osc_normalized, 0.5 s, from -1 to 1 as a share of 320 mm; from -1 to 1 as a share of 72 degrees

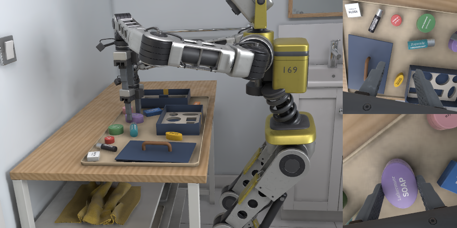R 539 -50 32, 0 0 -100, -25 -97 0, 55. L 473 153 216, 0 0 -100, 0 -100 0, 50. Base. Camera -18 1411 534, 25 -92 -31, -97 -25 -5

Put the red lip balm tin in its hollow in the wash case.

[-0.041, 0.018, 0.120, -0.001, 0.000, -0.068, 0.07, 0.091, 0.035, -0.067, 0.000, 0.000, 0.079, 0.09, 0.000, 0.000, 0.000]
